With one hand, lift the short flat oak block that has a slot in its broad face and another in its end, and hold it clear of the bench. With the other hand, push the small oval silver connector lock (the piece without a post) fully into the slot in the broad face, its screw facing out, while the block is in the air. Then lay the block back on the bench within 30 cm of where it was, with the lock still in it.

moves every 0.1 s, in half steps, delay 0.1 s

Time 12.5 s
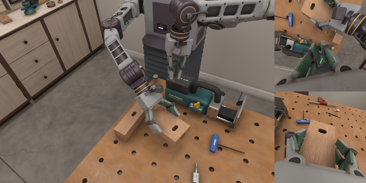C545 R512656363553563443427500432090e453622494 L522621396492599493400492500013e622579430

L510504405488554500500
L506514406487554499500e478518484
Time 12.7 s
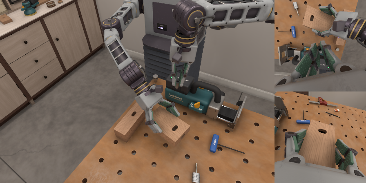C545 R511656363553563443426500432090e453622494 L523621385490599492402492521013e621582429

L500528407487554499500e472518482
L496538410486554500500e468522480
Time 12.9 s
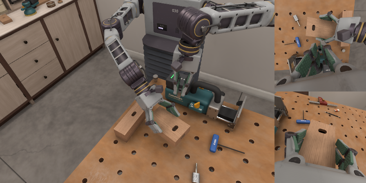C545 R512656362553563443427500432090e453622494 L524623375488599490408493540013e619584427

L495548418487548499500
L492554432487540499500
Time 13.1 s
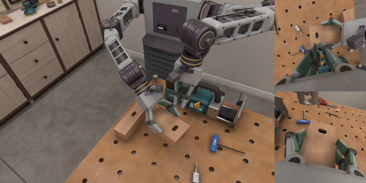C545 R511656362553563443427500432090e453622494 L523628365486598488418495557013e617586425

L489552453490530499500
L488546474493520500500
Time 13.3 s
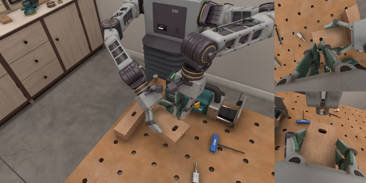C545 R511656362553563443427500432090e453622494 L522634358485598487426498568013e614589424

L487534491496512500500
L491520504
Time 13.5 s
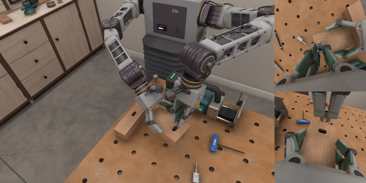C545 R512656362553563443427500432090e453622494 L521639355485598487431499572013e613591422

L494508509
hold
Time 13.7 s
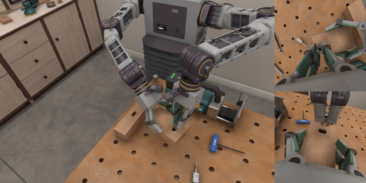C545 R511656362553563443427500432090e453622494 L520641356484598486432499573013e613592422

hold
L499496503
hold
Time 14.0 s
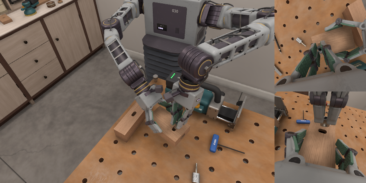C545 R511656362553563443427500432090e453622494 L520641356484598486432499573013e613592422

hold
R500494504
R499494503 L500494504
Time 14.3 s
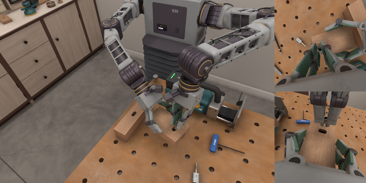C545 R511656362553563443427500432090e453622494 L520641356484598486432499573013e613592422

hold
hold
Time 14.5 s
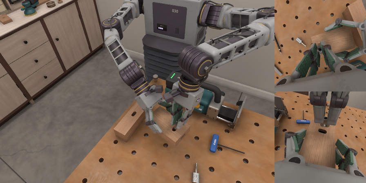C545 R511656362553563443427500432090e453622494 L520641356484598486432499573013e613592422

hold
hold
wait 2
